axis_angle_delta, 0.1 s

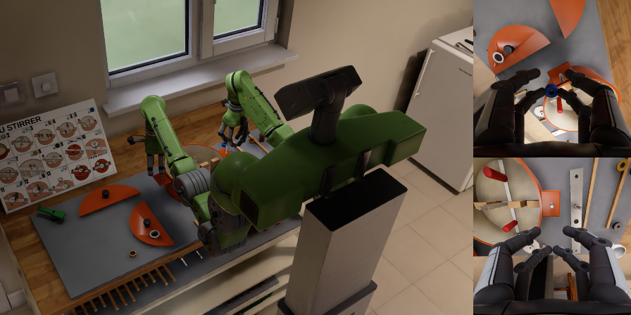R 553 -139 202, 0 0 -100, 0 -100 0, 34, tips 18 -25 147, 18 25 147, -18 8 146, -18 -8 146. L 590 161 180, -1 0 -100, 87 -50 -1, 37, tips 18 27 147, 18 -26 147, -18 -17 147, -18 16 147. Base. Camera -587 737 1367, 60 -47 -65, -57 -82 7

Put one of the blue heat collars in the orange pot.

right position: 0.0 0.0 0.0; rotation: 0.20 0.98 0.09 0.1; gripper: 3.3; thumb: 0.0 0.0 0.0; index: 0.0 0.0 0.0; middle: 0.0 0.1 0.0; ring: 0.0 0.0 0.0
left position: 2.0 -0.6 -0.5; rotation: 0.04 -1.00 0.01 0.9; gripper: 3.7; thumb: 0.0 0.0 0.0; index: 0.0 0.0 0.0; middle: 0.0 1.5 -0.6; ring: 0.0 -1.6 -0.6
base: 0.0 0.0 0.0
